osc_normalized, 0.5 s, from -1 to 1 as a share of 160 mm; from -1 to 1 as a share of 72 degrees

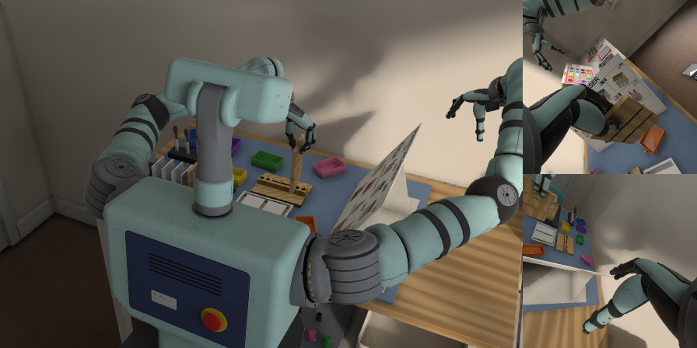R 621 -341 1181, 5 7 -100, 64 77 9, 81, tips 13 -10 103, 18 89 104, 3 90 105. L 489 14 1093, 0 0 -100, -13 99 0, 5, tips 12 -29 105, 18 -47 105, 3 -47 106. Base. Camera -564 -361 1799, 75 34 -58, 42 -91 2

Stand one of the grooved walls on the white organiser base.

[0.000, -0.001, 0.000, 0.000, 0.000, 0.000, -1.00, 0.000, 0.000, 0.000, 0.000, 0.000, 0.000, 0.000, 0.000, 0.000, 0.146, 0.134, -0.273, -0.005, -0.015, -0.026, 1.00, 0.000, 0.000, 0.000, 0.000, 0.000, 0.000, 0.000, 0.000, 0.000, 0.000, 0.000, 0.000]
